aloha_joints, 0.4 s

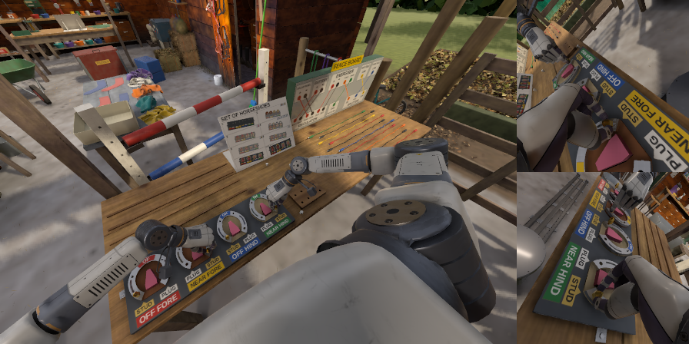R joints 39 73 -74 98 112 -43 -78, 398 -323 912, -1 0 -100, 18 98 0, 2, tips 15 35 124, 17 59 126, 6 44 63, -10 42 56, -22 41 51. L joints 46 30 -79 98 76 -55 -45, 393 -5 911, 0 1 -100, 21 98 1, 3, tips 15 -34 123, 16 -59 125, 7 -45 63, -10 -42 56, -22 -42 51. Torso joints 864. Base. Camera 115 -44 1573, 55 -37 -75, -55 -83 0
[0.807, 0.522, -1.383, 1.715, 1.330, -0.960, -0.778, 0.03, 0.015, -0.034, 0.123, 0.016, -0.059, 0.125, 0.007, -0.045, 0.063, -0.010, -0.042, 0.056, -0.022, -0.042, 0.051, 0.675, 1.272, -1.294, 1.718, 1.955, -0.748, -1.362, 0.02, 0.015, 0.035, 0.124, 0.017, 0.059, 0.126, 0.006, 0.044, 0.063, -0.010, 0.042, 0.056, -0.022, 0.041, 0.051, 0.864, 0.000, 0.000, 0.000]

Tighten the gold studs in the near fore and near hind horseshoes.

[0.891, 0.405, -1.414, 1.533, 1.579, -1.201, -1.306, 0.00, 0.016, -0.038, 0.123, 0.017, -0.053, 0.124, 0.006, -0.045, 0.063, -0.011, -0.043, 0.056, -0.021, -0.041, 0.052, 0.640, 1.363, -1.366, 1.880, 1.568, -0.377, -0.627, 0.00, 0.018, 0.049, 0.120, 0.019, 0.044, 0.120, 0.006, 0.044, 0.063, -0.010, 0.042, 0.057, -0.021, 0.041, 0.052, 0.864, 0.000, 0.000, 0.000]
